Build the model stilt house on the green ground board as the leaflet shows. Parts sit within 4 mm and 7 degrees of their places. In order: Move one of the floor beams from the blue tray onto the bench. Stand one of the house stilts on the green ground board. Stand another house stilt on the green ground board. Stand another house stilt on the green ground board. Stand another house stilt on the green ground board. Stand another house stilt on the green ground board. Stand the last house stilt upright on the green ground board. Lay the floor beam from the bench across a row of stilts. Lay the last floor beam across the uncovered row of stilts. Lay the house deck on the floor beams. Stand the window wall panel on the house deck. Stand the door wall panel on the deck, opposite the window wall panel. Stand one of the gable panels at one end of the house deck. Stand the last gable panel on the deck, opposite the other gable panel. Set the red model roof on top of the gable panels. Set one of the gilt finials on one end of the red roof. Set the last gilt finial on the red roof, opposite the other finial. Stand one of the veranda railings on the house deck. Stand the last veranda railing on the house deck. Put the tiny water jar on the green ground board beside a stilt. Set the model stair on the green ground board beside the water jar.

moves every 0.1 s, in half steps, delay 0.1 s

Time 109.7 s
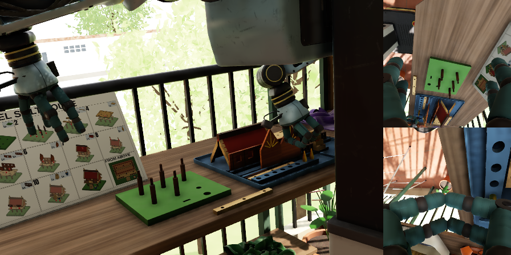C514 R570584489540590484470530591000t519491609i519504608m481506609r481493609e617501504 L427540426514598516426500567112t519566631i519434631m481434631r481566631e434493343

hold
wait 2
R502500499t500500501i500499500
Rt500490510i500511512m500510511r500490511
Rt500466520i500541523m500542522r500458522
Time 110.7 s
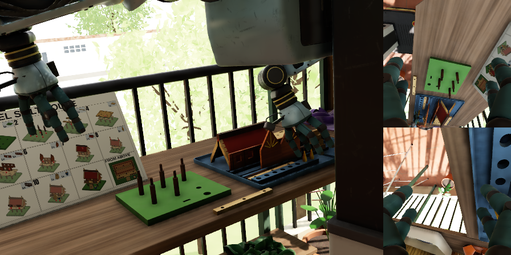C514 R572584488541589483471531591112t519435629i519564630m481565630r481434629e617501504 L427540426514598516426500567112t519566631i519434631m481434631r481566631e434493343

Ri500515489m500513490
Rm500506494r500496496
R502502499
R502510499
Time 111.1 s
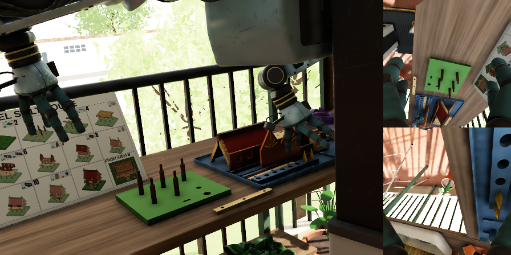C514 R572584488541589483471531591112t519406614i519593614m481593614r481406613e617501504 L427540426514598516426500567112t519566631i519434631m481434631r481566631e434493343

R502520499t500500499
R502538499
R502550499
R502550499
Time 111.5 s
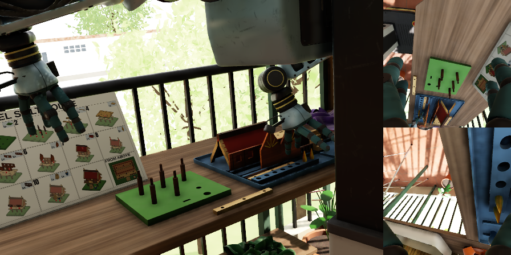C514 R572587488542589483471531591112t519407614i519594613m481595613r481406613e617502504 L427540426514598516426500567112t519566631i519434631m481434631r481566631e434493343

R502540499
hold
hold
R503504500
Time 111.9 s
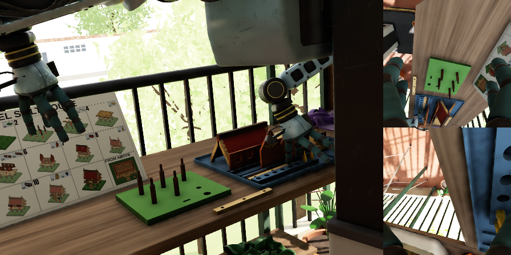C514 R572594488542589483471531591112t519409616i519595613m481595613r481406613e615506503 L427540426514598516426500567112t519566631i519434631m481434631r481566631e434493343

R508502504
R515502508
R523502512i500499500
R531502516
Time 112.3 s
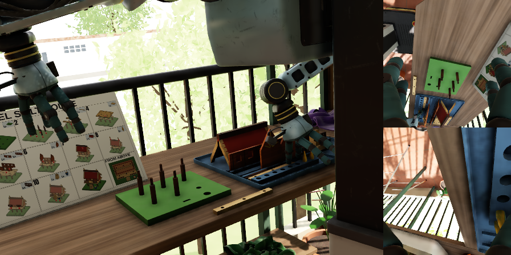C514 R572594489541590483471530591112t519409616i519595612m481595613r481406613e615506503 L427541426514598516426500567112t519566631i519434631m481434631r481566631e434493343

R537500519
R538500520i500499500
R542502522
R540502524497500500500
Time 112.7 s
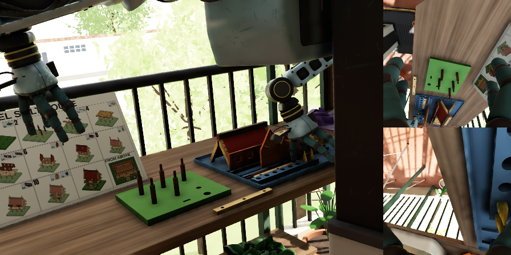C514 R577594491541590484471530591112t519409616i519592615m481595613r481406613e618502503 L427540426514598516426500567112t519566631i519434631m481434631r481566631e434493343

R540502524i500503497
R540502524i500504496
R542502522i500505495
R540502524i500505495
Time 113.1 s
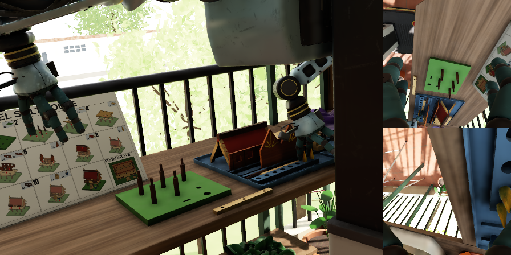C514 R583594495540590484470530591112t519409616i519591615m481595613r481406613e621498503 L427541426514598516426500567112t519566631i519434631m481434631r481566631e434493343

R540502524i500505495
R541502521i500506494
R542502519
R543502517
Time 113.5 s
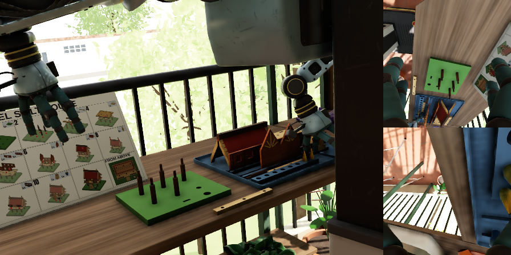C514 R588594499540590484470530591112t519409616i519593614m481595613r481406613e623494502 L427540426514598516426500567112t519566631i519434631m481434631r481566631e434493343

R544502515i500505495
R541502512i500505495
R539502509
R528500505
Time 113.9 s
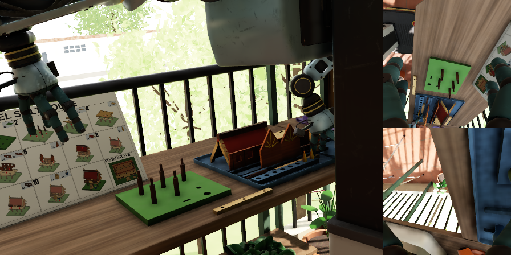C514 R595594501541590483470530591112t519409616i519596611m481595613r481406613e625490502 L427540426514598516426500567112t519566631i519434631m481434631r481566631e434493343

R521500503i500500499
Ri500499501
Ri500499501
Ri500500499
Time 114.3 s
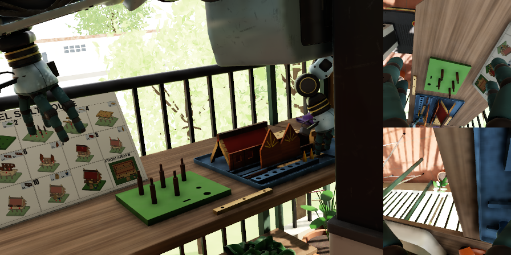C514 R598594502541590483471530591112t519409616i519596611m481595613r481406613e626488502 L427540426514598516426500567112t519566631i519434631m481434631r481566631e434493343

Rt500496497i500499500
hold
hold
R503488497
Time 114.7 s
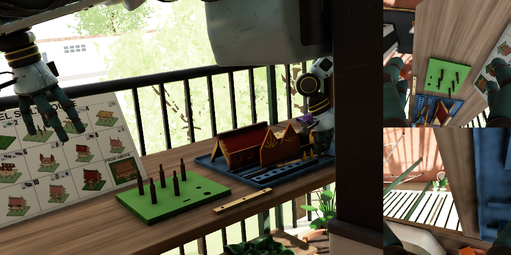C514 R598594503540590484470530591112t519406613i519594613m481595613r481406613e626487502 L427540426514598516426500567112t519566631i519434631m481434631r481566631e434493343

R502472493
R494444487
R481424477499500498500i500504496
R458422456i500504496
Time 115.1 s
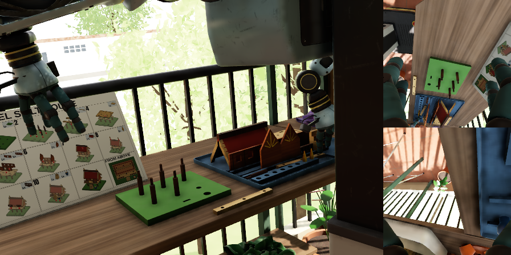C514 R598591502541590483471530591112t519405613i519590616m481595613r481406613e627485501 L427540426514598516426500567112t519566631i519434631m481434631r481566631e434493343

R436436436
R408458418
R386478410i500505496
R364490412e434622524
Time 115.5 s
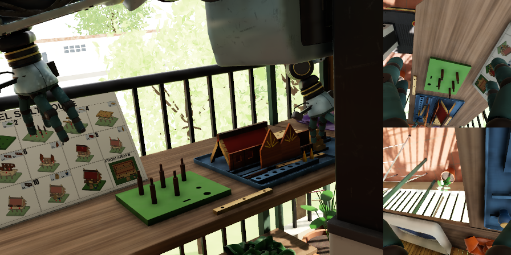C514 R590580494541590483471531591112t519405613i519590616m481595613r481406613e627483501 L427540426514598516426500567112t519566631i519434631m481434631r481566631e434493343

R354496421i500504497
R348500434
R350508448
R366524464
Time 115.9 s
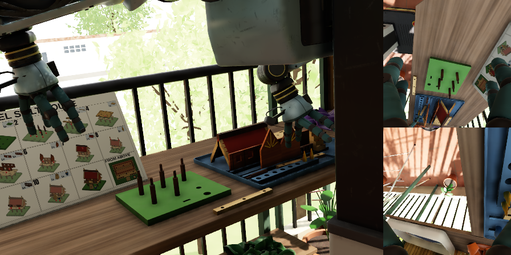C514 R568579481542589483471531591112t519405613i519595613m481595613r481406613e615503505 L427540426514598516426500567112t519566631i519434631m481434631r481566631e434493343

R390540474
R425544485
R454540492
R479526497
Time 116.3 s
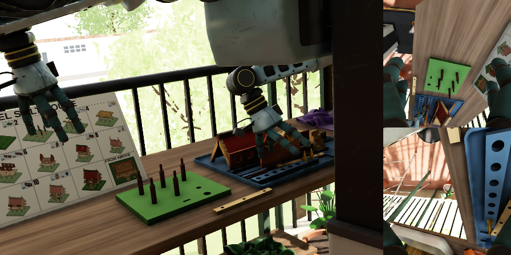C514 R549584477542589483471531590112t519405613i519595613m481595613r481406613e598518504 L427541426514598516426500567112t519566631i519434631m481434631r481566631e434493342

hold
R499506498
hold
hold
